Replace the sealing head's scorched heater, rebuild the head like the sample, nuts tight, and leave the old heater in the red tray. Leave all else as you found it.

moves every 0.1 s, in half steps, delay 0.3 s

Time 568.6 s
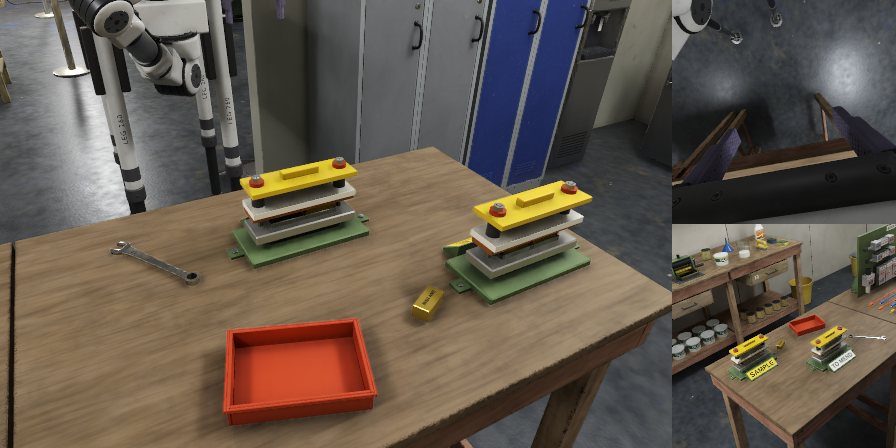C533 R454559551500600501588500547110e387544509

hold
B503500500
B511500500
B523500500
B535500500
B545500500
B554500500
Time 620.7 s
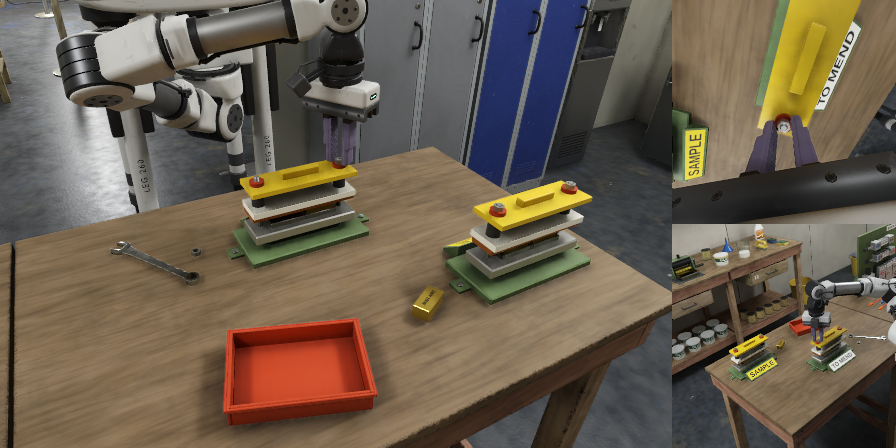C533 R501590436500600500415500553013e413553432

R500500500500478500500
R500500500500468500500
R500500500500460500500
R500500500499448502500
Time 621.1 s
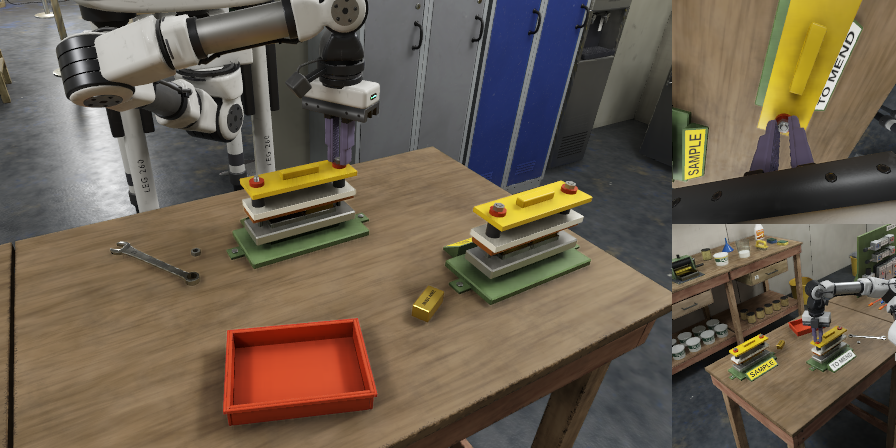C533 R501590436500600500414500552012e413553432

R500500500499440502500
R500500500500460500500e508526486
hold
hold
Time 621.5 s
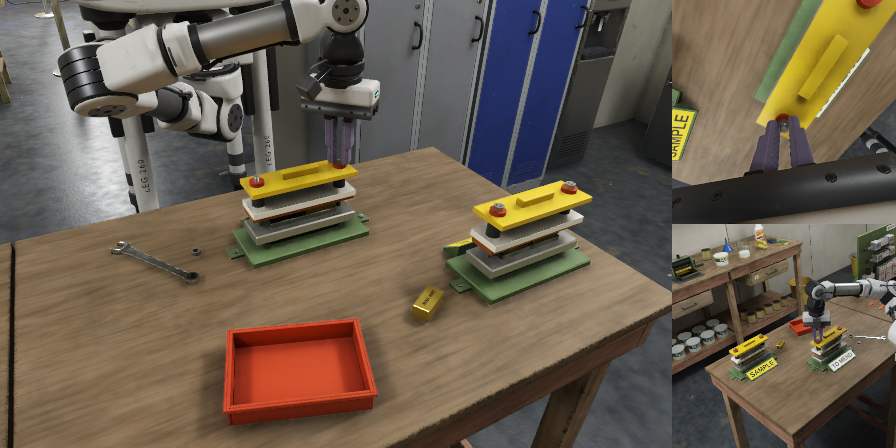C533 R501590436500600500404500527013e415557430

hold
R500500500500456500500
R500500500500412500500e508524486
R500500500500390500500e504512493
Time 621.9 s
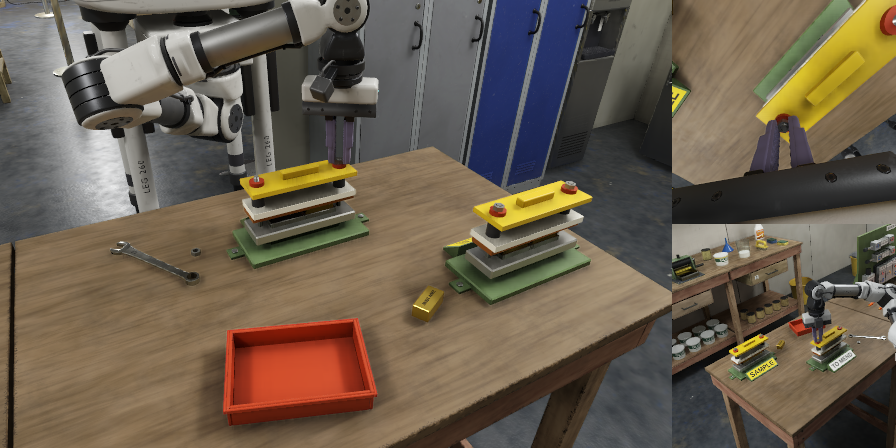C533 R501590436500600500400500509012e416560428

R500500500500390500500e500500500
R500500500499388502500e499498502
R500500500499388502500e502506497
R500500500499388502500e500500500
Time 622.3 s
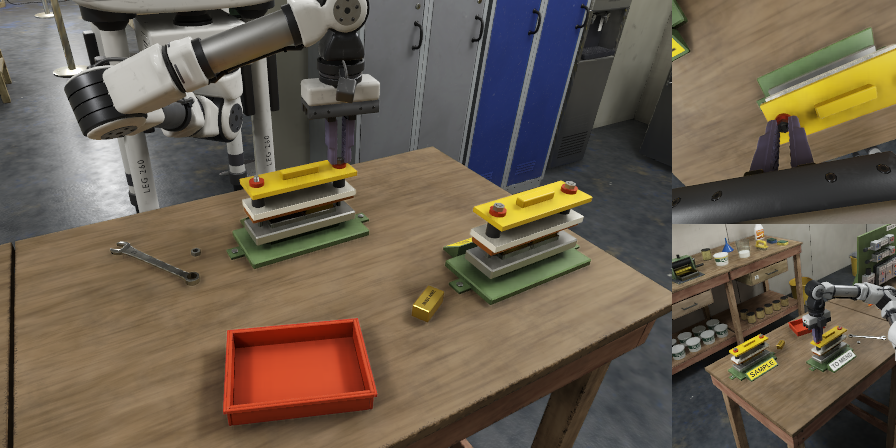C533 R501590436500600500408500460012e417563426

R500500500499390502500e498492503
R500500500499390502500e500498500
R500500500499388502500e500498500
R500500500499388502500e501504498
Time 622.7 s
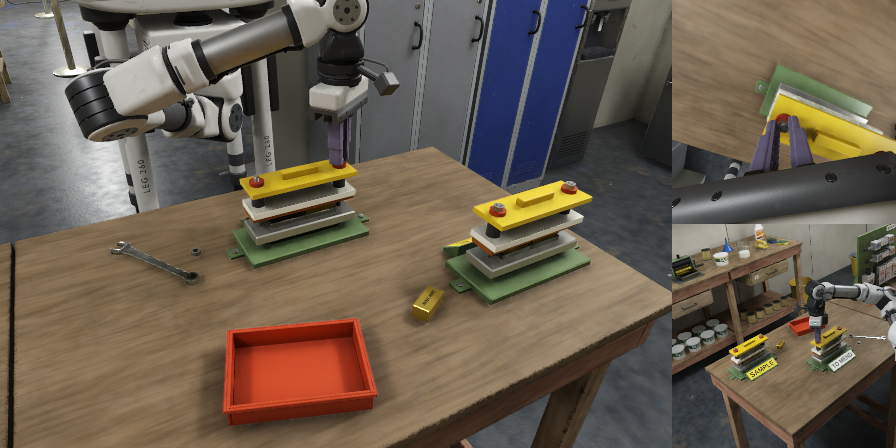C533 R501590436500600500465500406012e417563426

R500500500499390502500e503502499
R500500500499390502500e500500500
R500500500500388500500e499498502
R500500500499388502500e499496502
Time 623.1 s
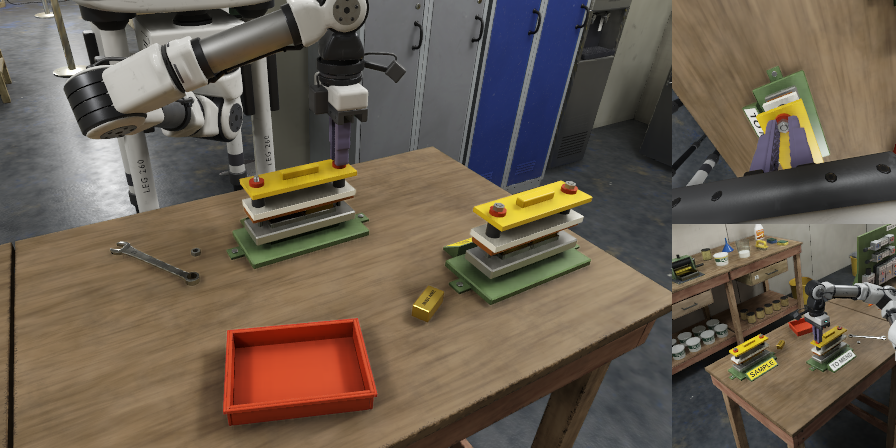C533 R501590436500600500543500410012e417563426

R500500500499390502500e499496502
R500500500499390502500e504504498
R500500500499388502500e503502499
R500500500499388502500e498494503
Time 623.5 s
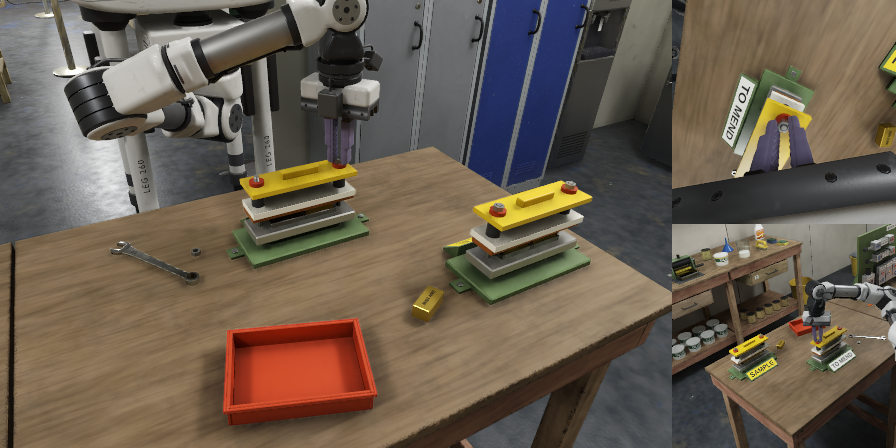C533 R501590436500600500595500468012e417563426

R500500500499390502500e500498500
R500500500499390502500e502496501
R500500500499388502500e508508495
R500500500499388502500e513522489
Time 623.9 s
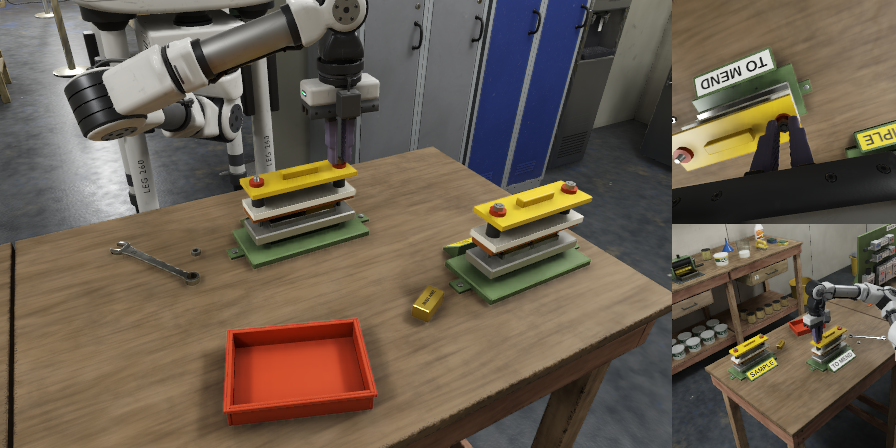C533 R501590436501600500589499545012e417563426

R500500500499396502500e509512494
R500500500499434502500
R498500499499474502500
hold
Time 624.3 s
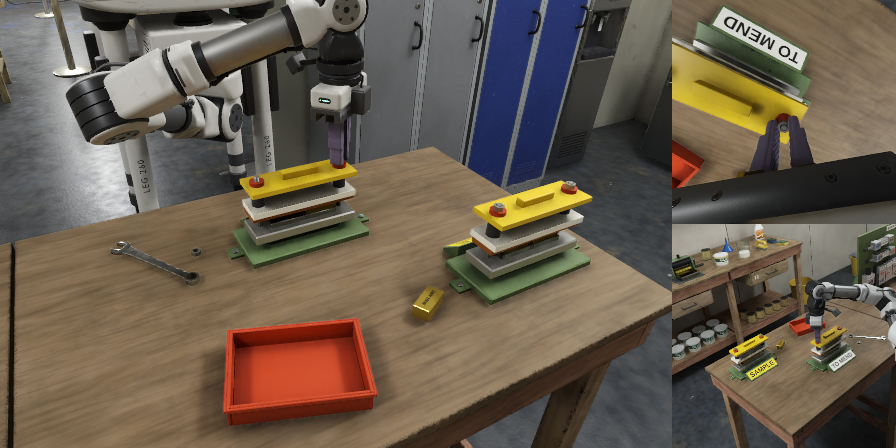C533 R501590436501600500530500596012e418565425

hold
R500500500499500502510
hold
hold
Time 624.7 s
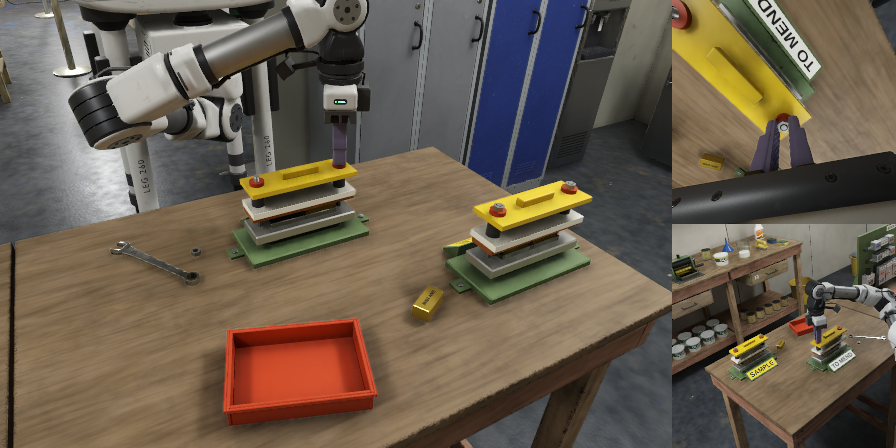C533 R501590436500600500500500600012e418566425

hold
hold
hold
R500500500500508500500
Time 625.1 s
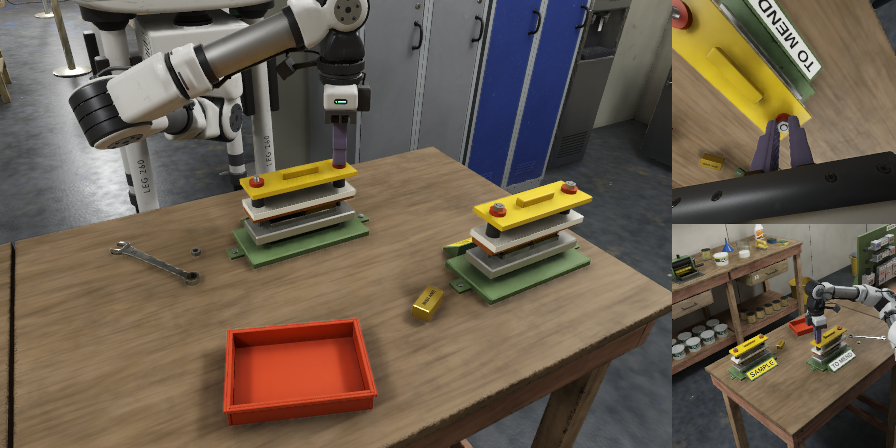C533 R501590436500600500500500600018e418566425

R500500500501546498500
R500500500501590498500e478456524
R499500502500612500500
R500500500500616500500
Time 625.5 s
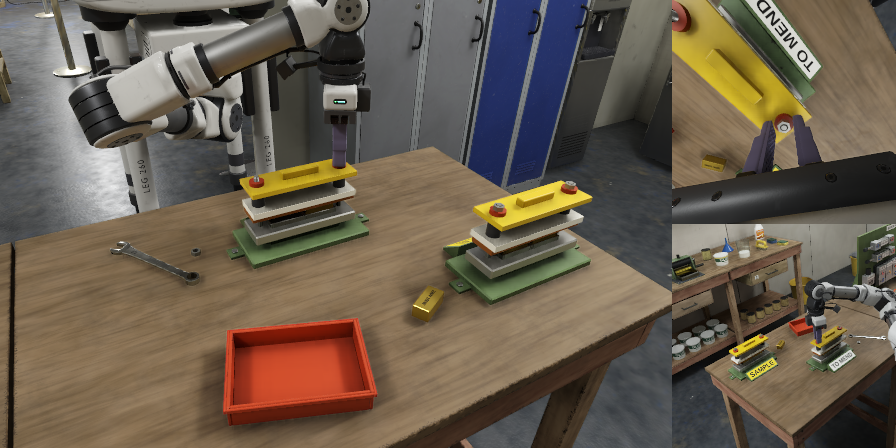C533 R501590436500600500505500600022e418565425

R500500500501614498500e490472517
R500498500499616497500e495492504
R500500500500616500500e499498502
R500500500500616500500e499498502
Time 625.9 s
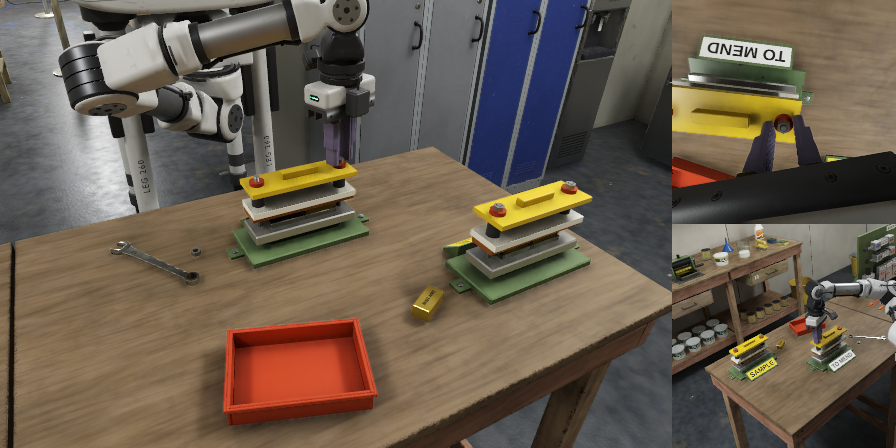C533 R501590436500600500575500566022e414556431

R500500500501616498500e501504498
R500500500501616498500e500508496
R500500500500616500500e499496502
R500500500500616500500e499496502
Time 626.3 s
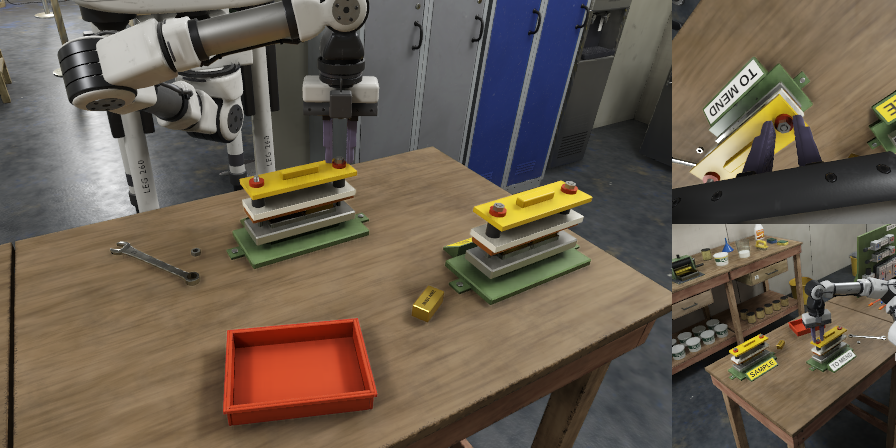C533 R501590436500600500599500489022e414554432

R500500500498616499500e498500499
R500502500499614497500e498502499
R500500500501614498500e500500500
R500500500501616498500e501504498
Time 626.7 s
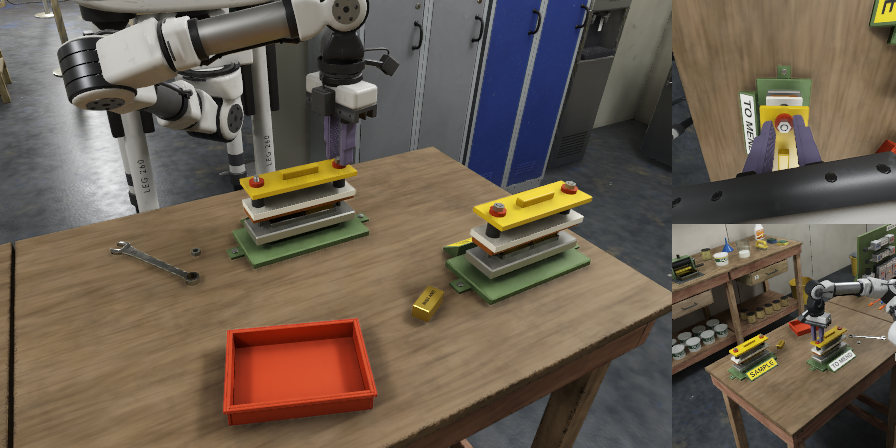C533 R501590436500600500559500419022e414554431

R500500500500616500500e502506497
R500500500500616500500e501496503
R500498500500616500500e499496502
R500500500500608500500e499498502
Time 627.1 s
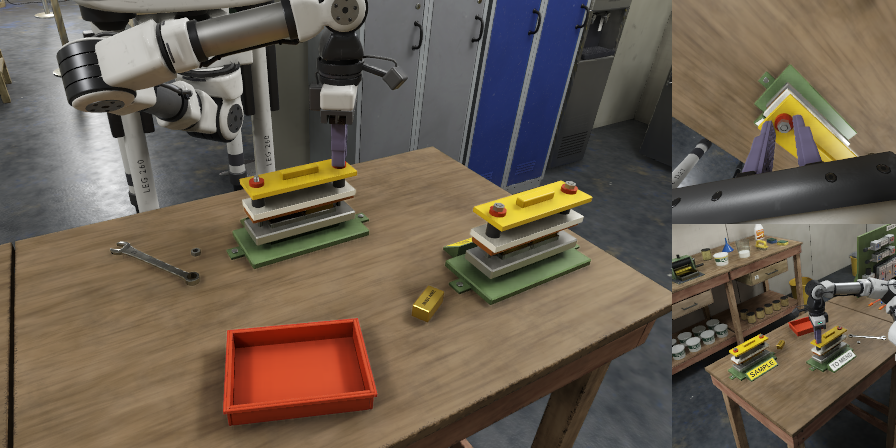C533 R501590436500600500480500402022e414555431

R500500500501570498500
R500500500500528500500e500500500
hold
hold
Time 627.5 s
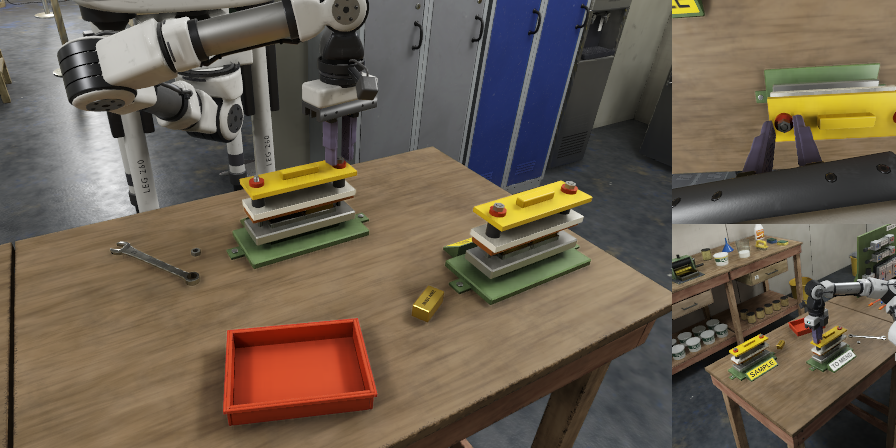C533 R501590436500600500417500444022e414554431

R500502500500500500486
R500500500
hold
hold
hold
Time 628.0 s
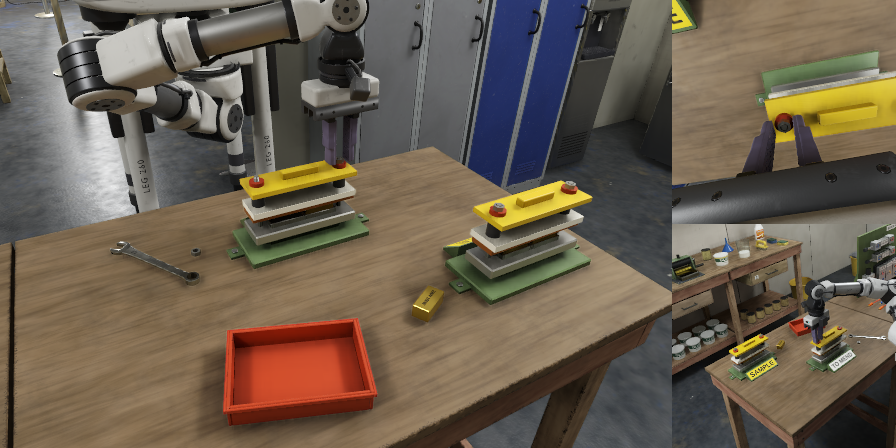C533 R501590436500600500414500449022e414554431

R500500500
R500500500500492500500
R500500500500454500500
R500500500500412500500
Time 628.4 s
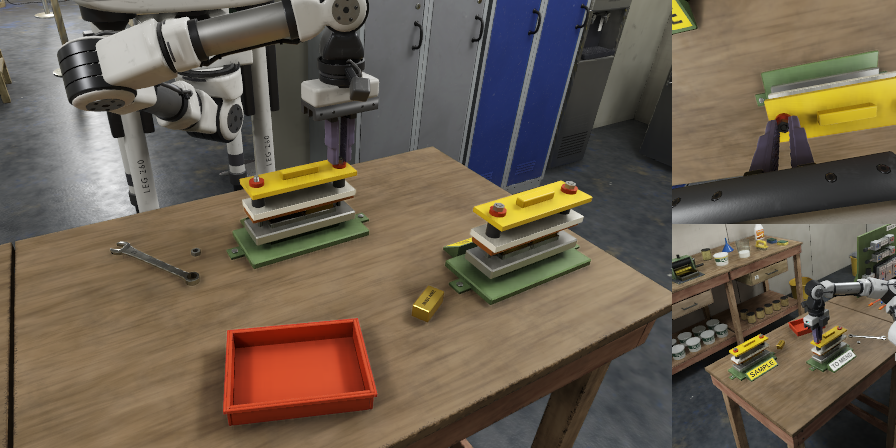C533 R501590436500600500414500449013e414554431

R500500500500390500500
R500500500500386500500e512530484
R500500500500386500500e507516493
R500500500499386502500e502506497
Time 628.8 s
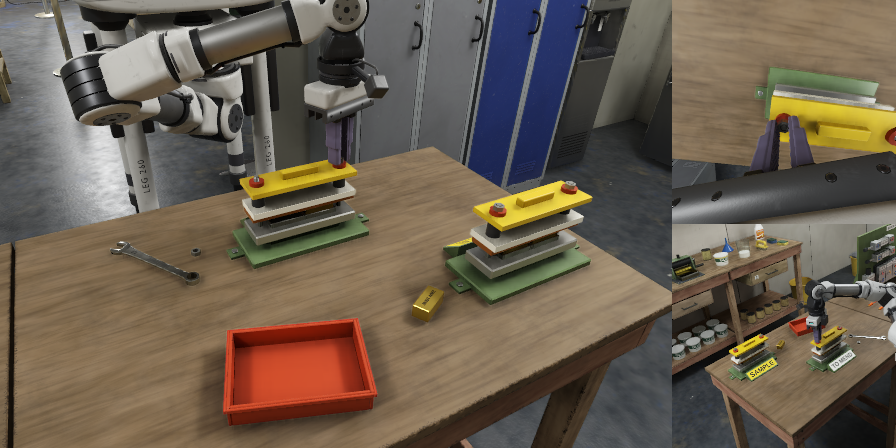C533 R501590436500600500442500418013e415559429

R500500500499386502500e499494502
R500500500499386502500e500498500
R500500500500384500500e500502500
R500500500499384502500e498494503
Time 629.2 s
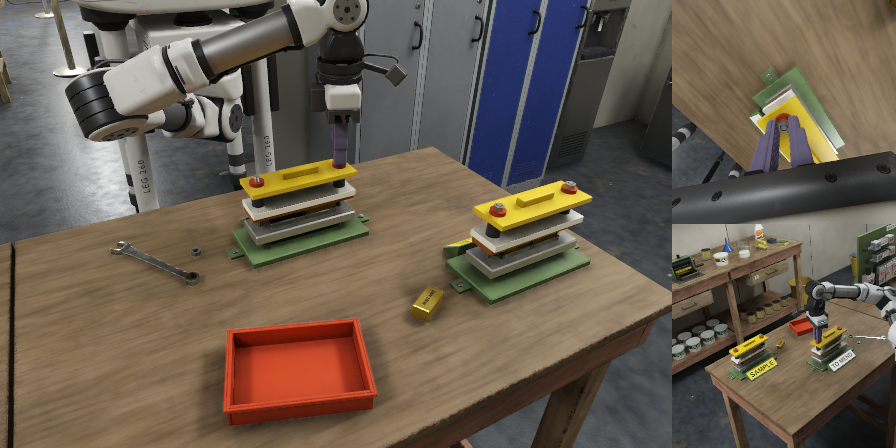C533 R501590436500600500520500402013e417563426

R500500500499386502500e500500500
R500500500499386502500e501502498
R500500500501384503500e499496502
R500500500501384503500e500500500
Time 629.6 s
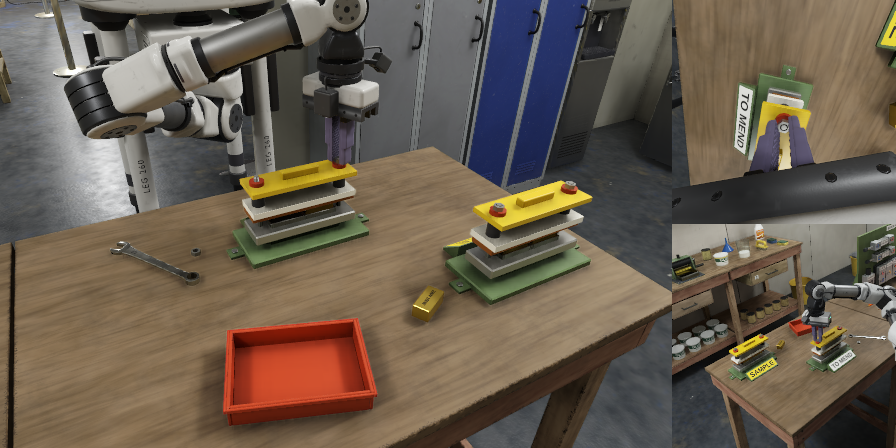C533 R501590436500600500586500449013e417563427

R500500500499386502500e501504498
R500500500499386502500e501502498
R500500500499386502500e500498500
R500500500499386502500e500500500
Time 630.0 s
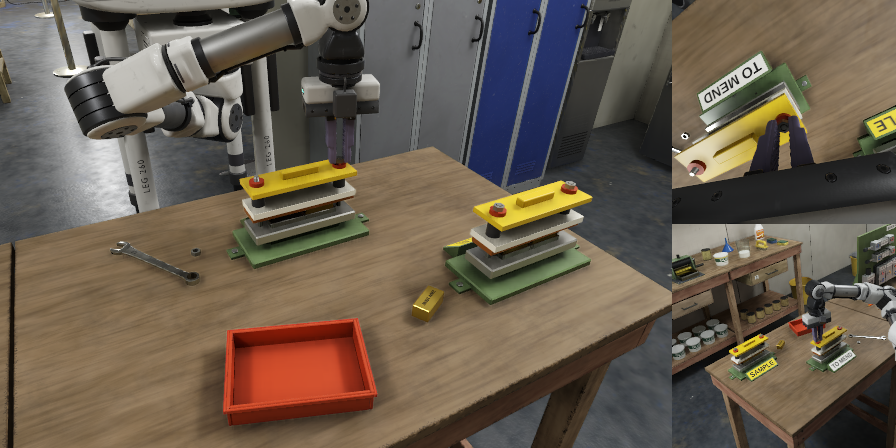C533 R501590436500600500596500529013e417563426

R500500500499386502500e510516492
R500500500499392502500
R500500500499430502500
hold
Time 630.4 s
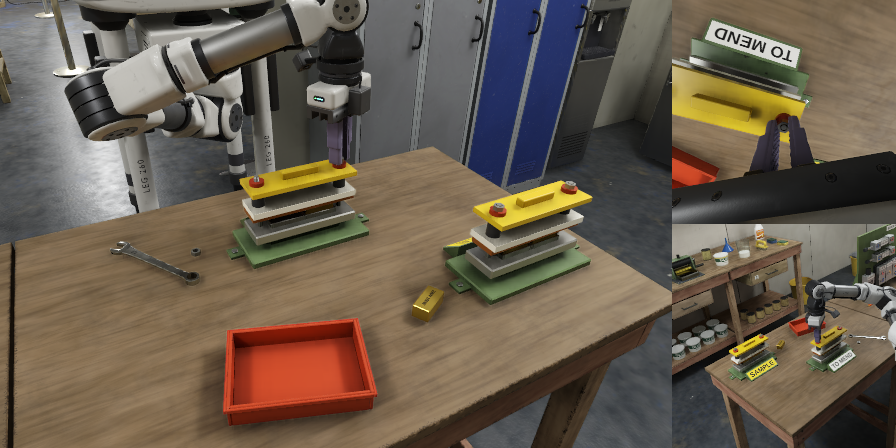C533 R501590436501600500545500590013e417563426

R500500500500496500500
hold
R500500500500500500510
R500500500500500500509
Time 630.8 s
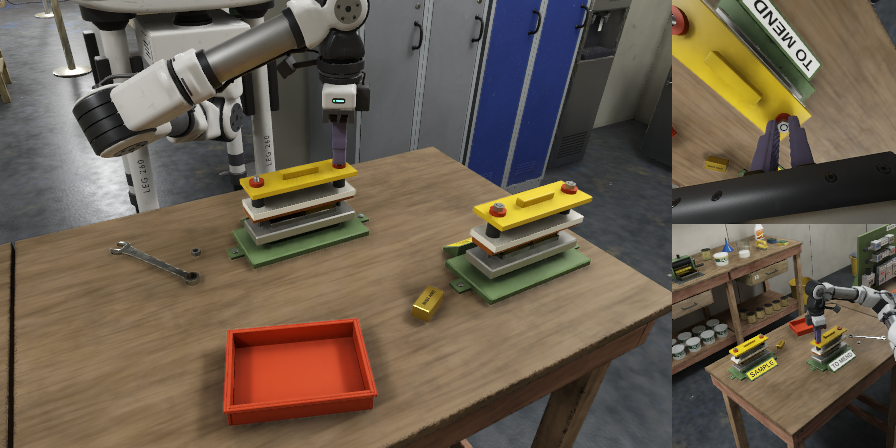C533 R501590436500600500505500600013e420568424

hold
hold
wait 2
R500500500500508500500
R500500500500546500500
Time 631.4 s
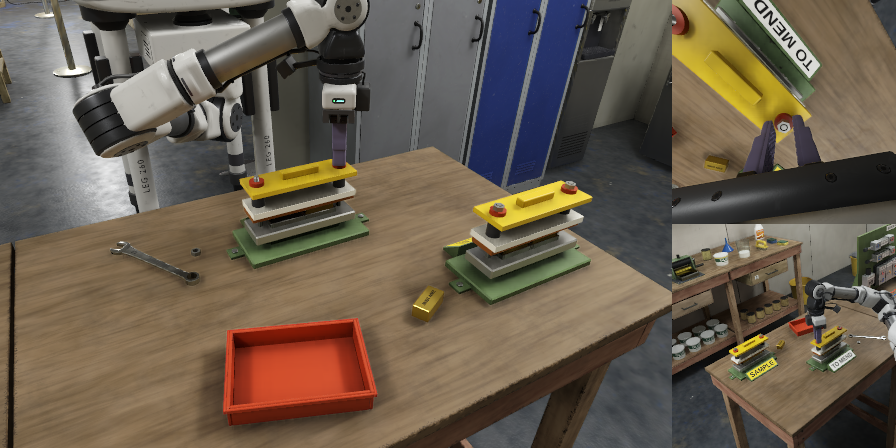C533 R501590436500600500505500600022e420568424

R500500500500588500500e478456521
R500500500501610498500
R500498500501616498500
R500500500501616498500
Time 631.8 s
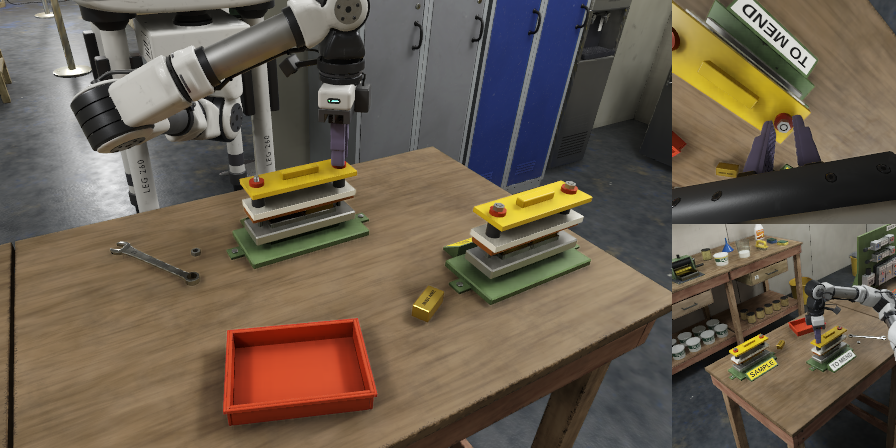C533 R501590436500600500526500597022e419567424

R500500500500616500500e489468519
R500500500500616500500e496488507
R500500500501616498500e498496503
R500500500501616498500e497500501
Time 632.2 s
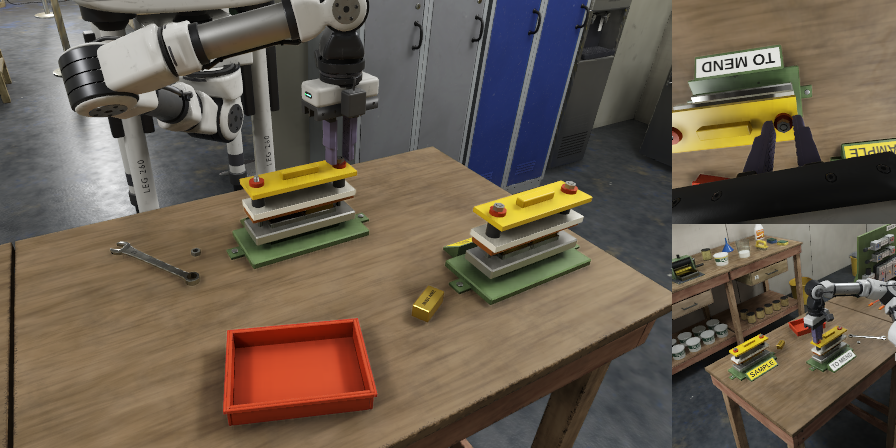C533 R501590436500600500589500546022e414556430

R500500500500616500500e499506497
R500500500500616500500e503508495
R500500500498616499500e498496503
R500500500499614497500e495494504
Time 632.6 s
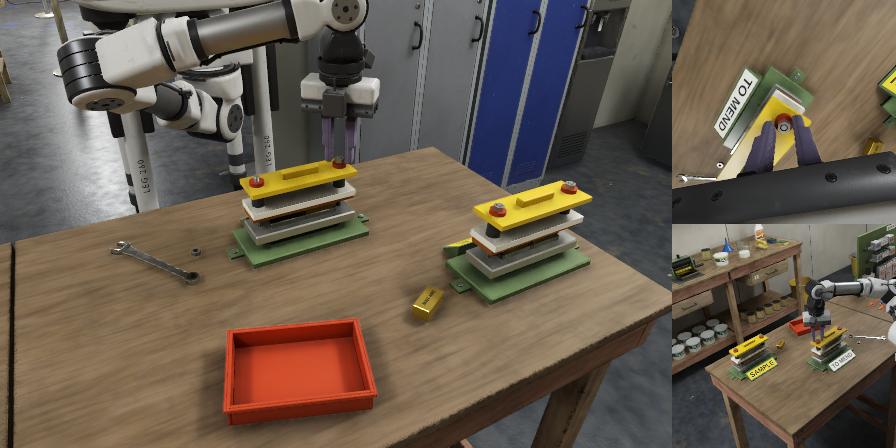C533 R501590436500600500594500465022e414554431

R500500500501614498500e498502499
R500500500501616498500e501502498
R500500500500616500500e500500500
R500500500500616500500e501504498
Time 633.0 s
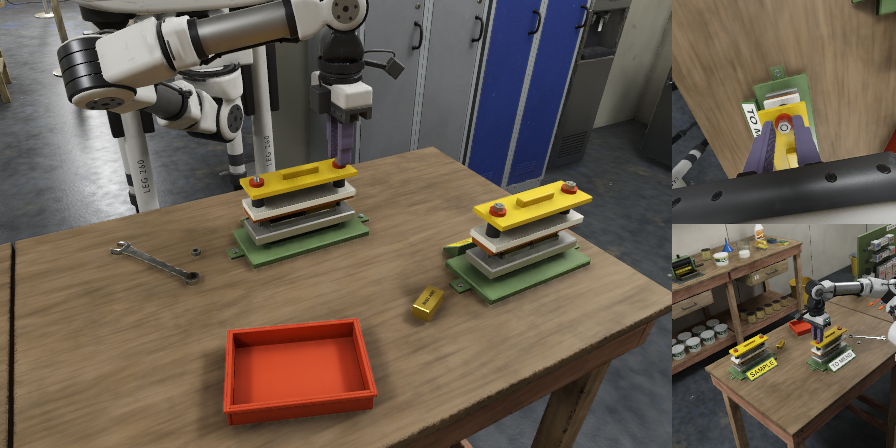C533 R501590436500600500538500407022e414554432

R500500500500616500500e503508495
R500500500500616500500e496496502
R500500500498608499500e497498501
R500500500498570499500
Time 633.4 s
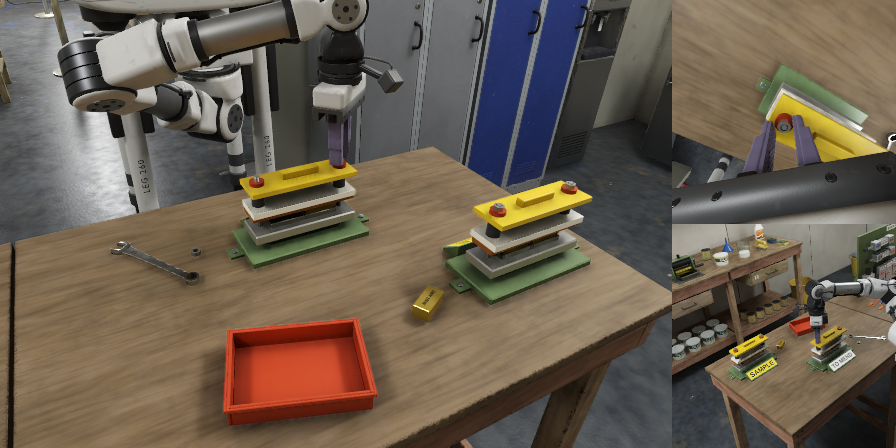C533 R501590436500600500456500410022e414554431

R500500500501528498500e500508496
R500500500
hold
R500500500499498502487
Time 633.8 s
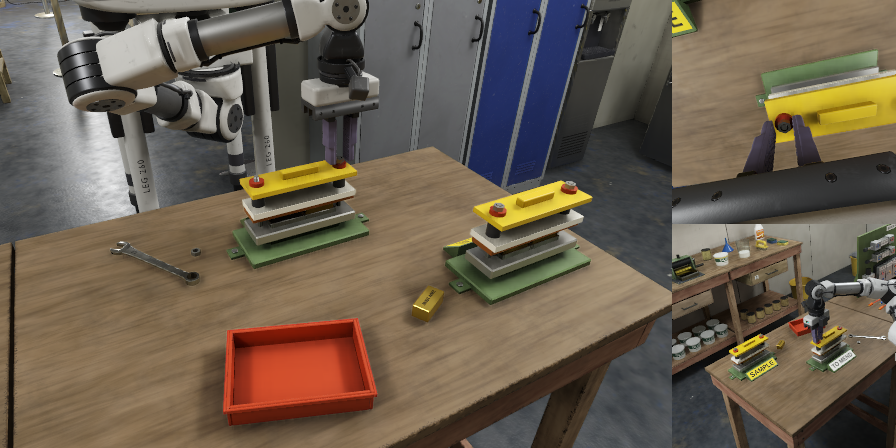C533 R501590436500600499412500452022e414554431

hold
R500500500500500500500
hold
R500500500500492500500
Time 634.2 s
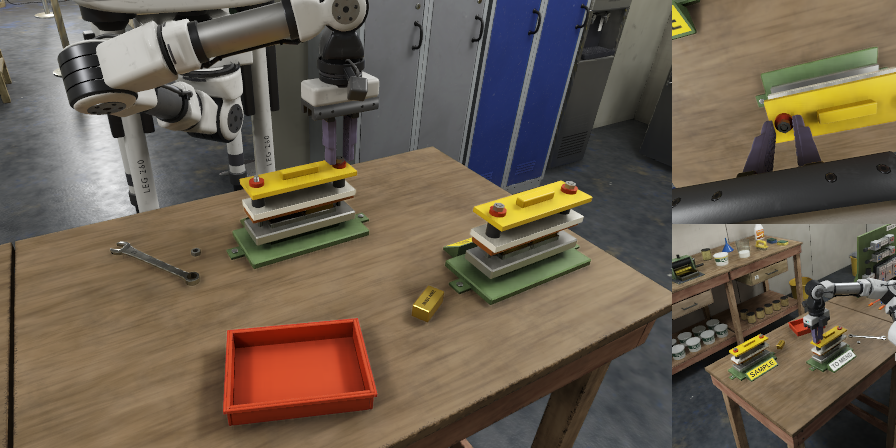C533 R501590436500600500412500452021e414555431

R500500500500454500500
R500500500500412500500
R500500500500390500500
R500500500499386502500e512528484
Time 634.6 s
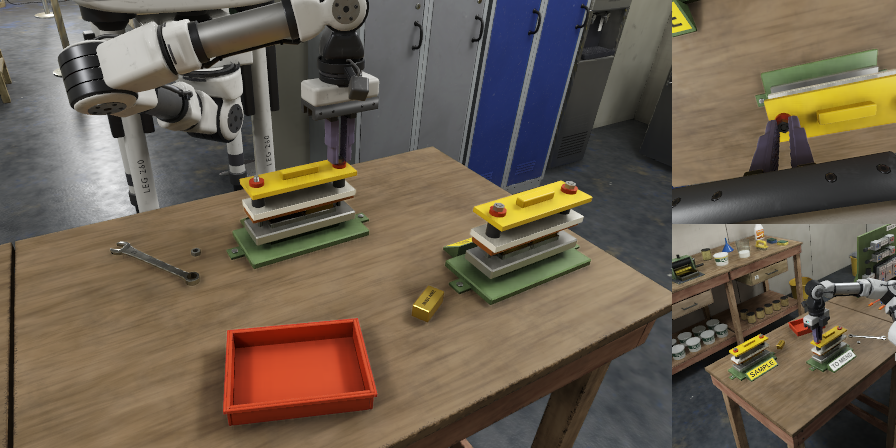C533 R501590436500600500415500448013e414555431

R500500500499384502500e504504498
R500500500499384502500e499498502
R500500500502384501500e500500500
R500500500501384503500e500498500
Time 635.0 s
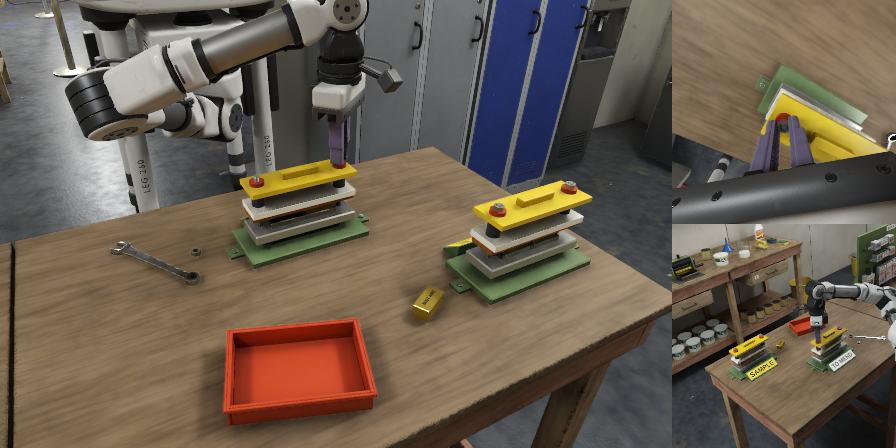C533 R501590436500600499476500403013e417563426

R500500500499384502500e500500500
R500500500499384502500e500500500
R500500500500384500500e500500500
R500500500500384500500e500500500
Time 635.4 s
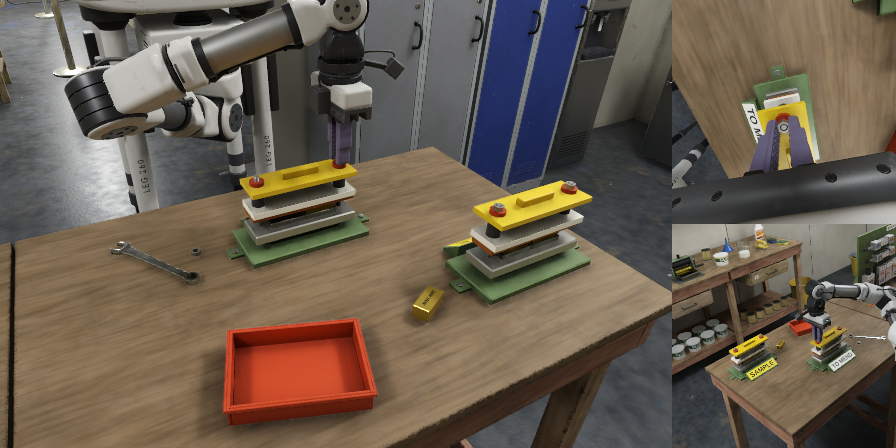C533 R501590436500600500556500417013e417563426

R500500500499384502500e500500500
R500500500499384502500e502498501
R500500500499384502500e500500500
R500500500501384503500e502498501
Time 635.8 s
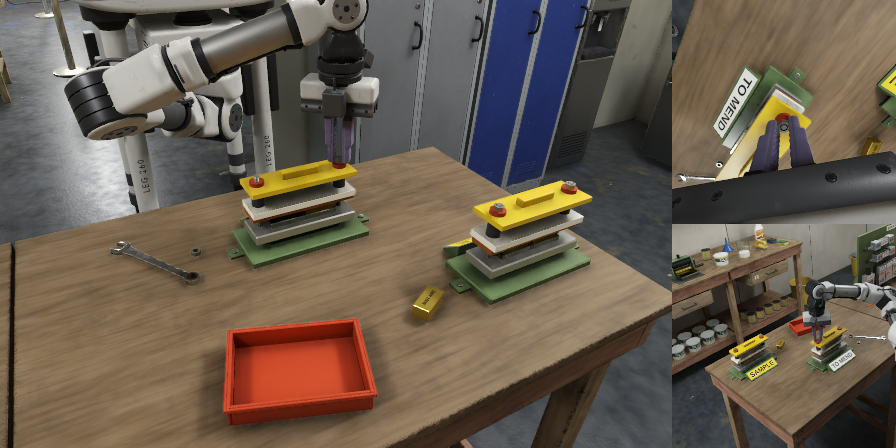C533 R501590436500600500599500486013e417563426

R500500500501384503500e502498501
R500500500499384502500e505508496
R500500500499384502500e509520489
R500500500499392502500e504512493
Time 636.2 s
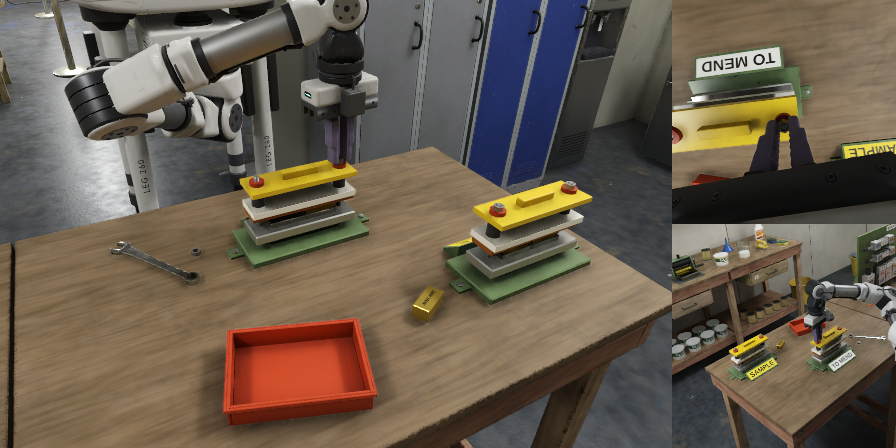C533 R501590436500600500577500564013e417563426

R500500500500430500500
R500500500500472500500
hold
hold
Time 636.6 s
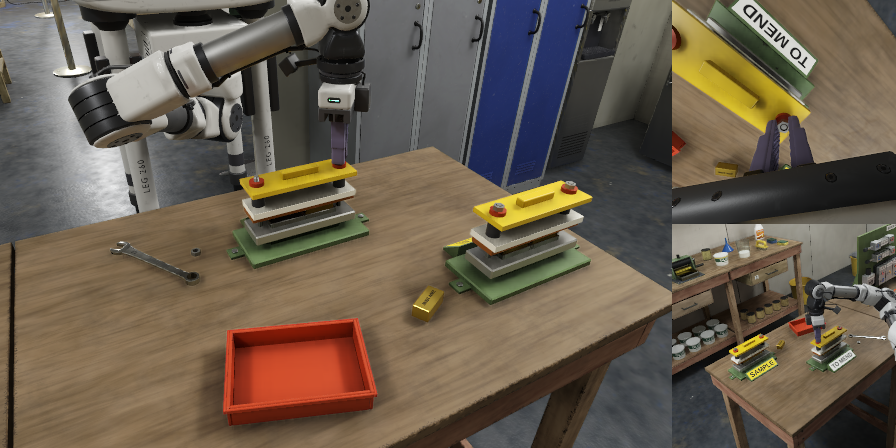C533 R501590436500600500510500600013e418565425

R498500499500502500510
R498500499500502500509
hold
hold
R500500500
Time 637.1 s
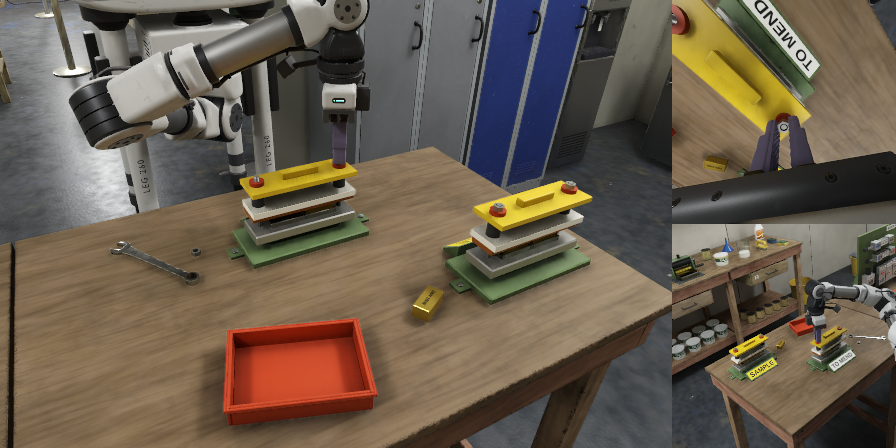C533 R501590436500600500505500600013e418566425

hold
R500500500500506500500
R500500500500546500500e489472514
R500500500500588500500
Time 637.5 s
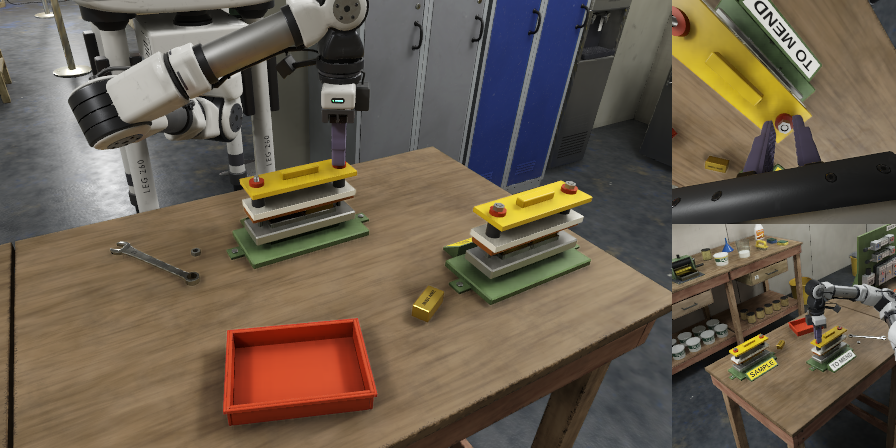C533 R501590436500600500505500600022e418566425

R499498502500610500500
R500500500501614498500
R500500500501616498500e489470519
R500500500500616500500e496488507
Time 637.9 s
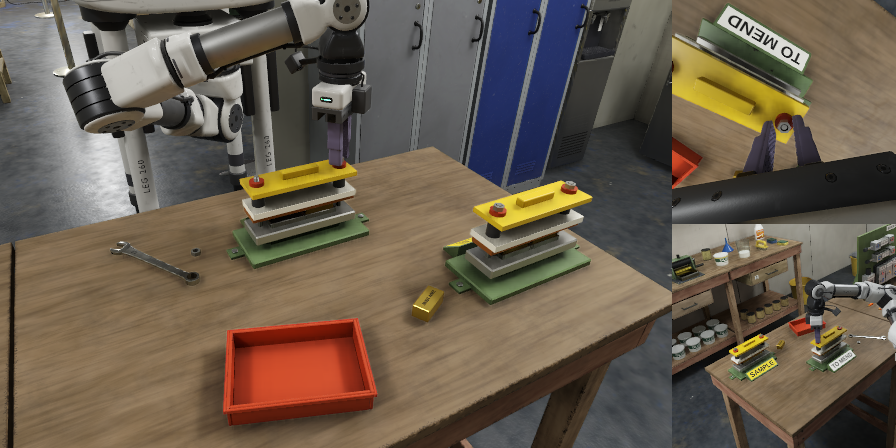C533 R501590436500600500545500589022e416561427

R500500500500616500500e501494503
R500500500498616499500e499498502
R500500500499616497500e499506497
R500500500501616498500e503508495
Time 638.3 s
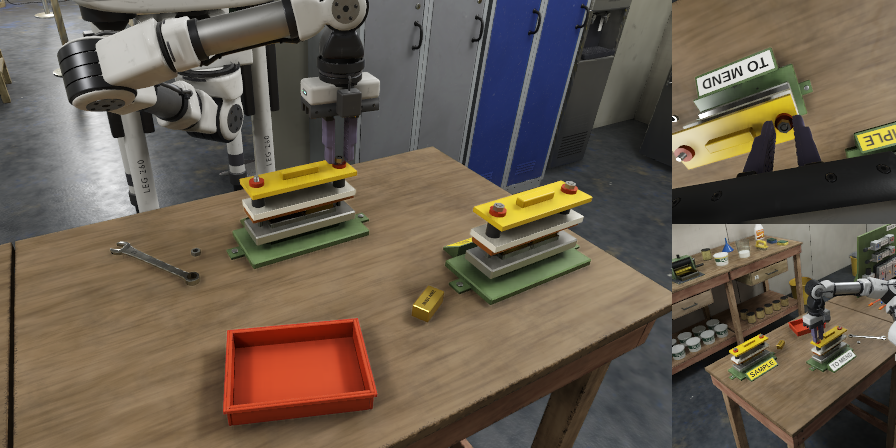C533 R501590436500600500596500527022e414554431

R500500500501616498500e501502498
R500500500500616500500e500498500
R500500500500616500500e499496502
R500500500501616498500e498496503
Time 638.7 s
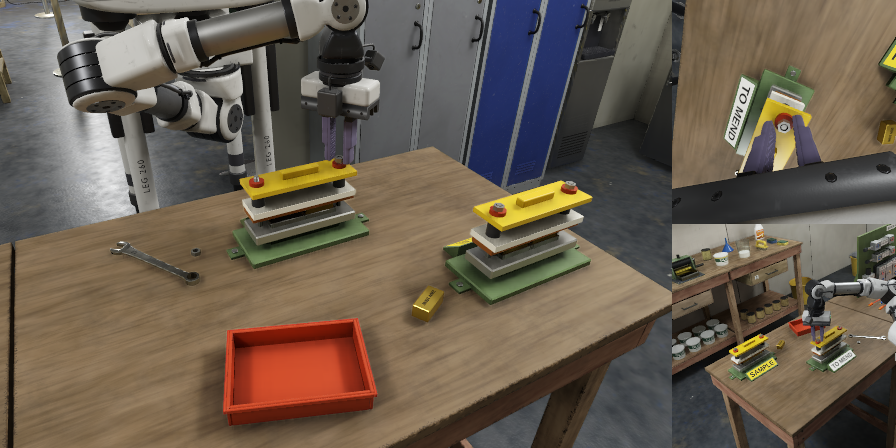C533 R501590436500600500585500447022e414555431

R500500500499616497500e499498502
R500500500498616499500e502504497
R500500500500616500500e503508495
R500500500501616498500e500502500
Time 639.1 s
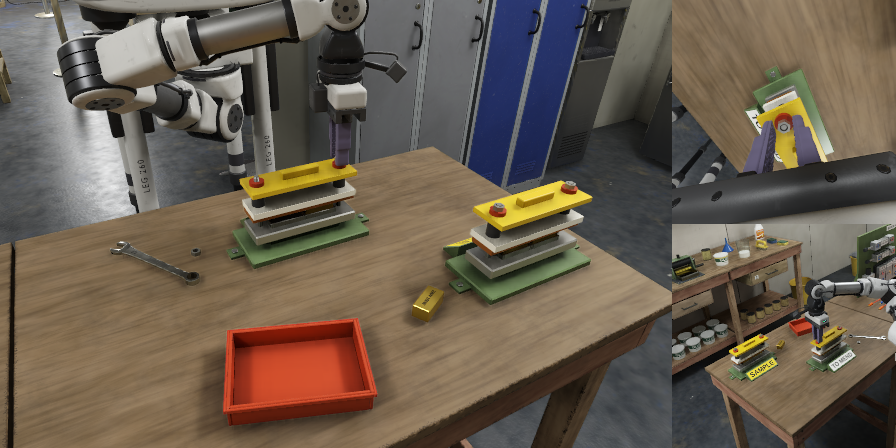C533 R501590436500600500517500401022e414554432

R500500500501616498500e499498502
R500500500500608500500e500494504
R500500500500568500500
R500500500500528500500
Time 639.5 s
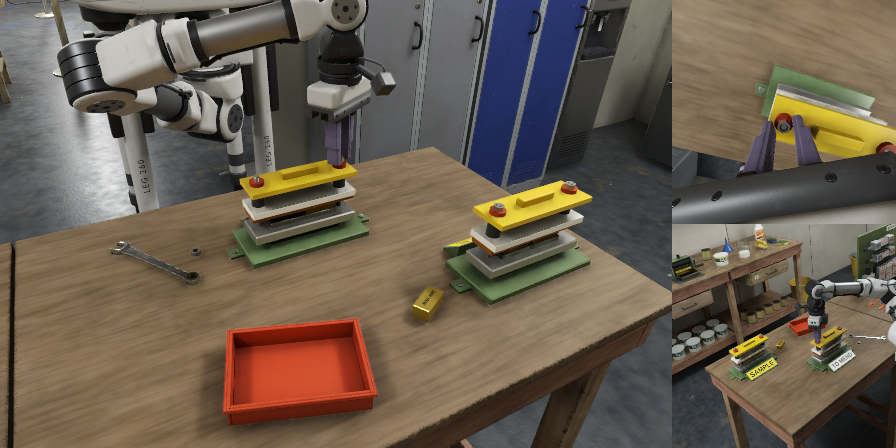C533 R501590436500600500438500421022e414555431

hold
hold
R500500500500498500487
hold
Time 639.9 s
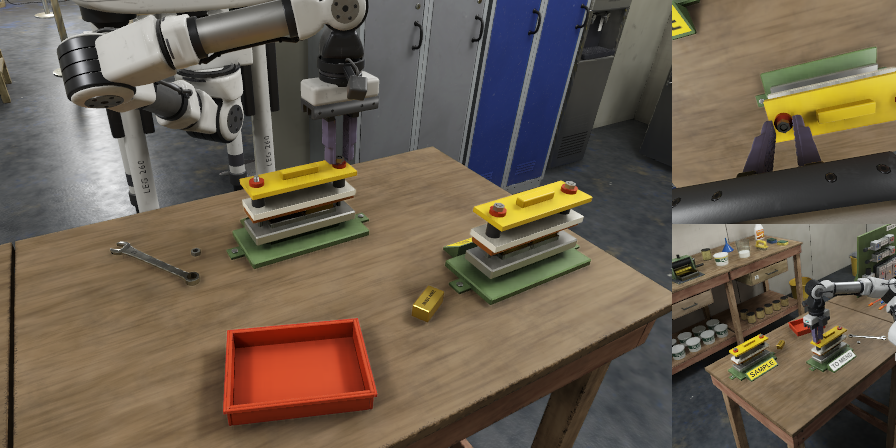C533 R501590436500600500412500453022e414553432

hold
hold
hold
hold
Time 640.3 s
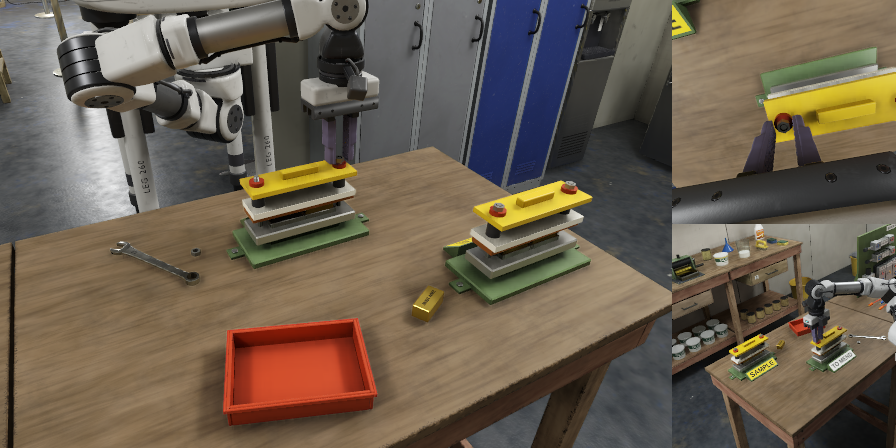C533 R501590436500600500412500453022e414553432

R500500500500492500500
R500500500500454500500e510528480
R500500500500412500500
R500500500500390500500
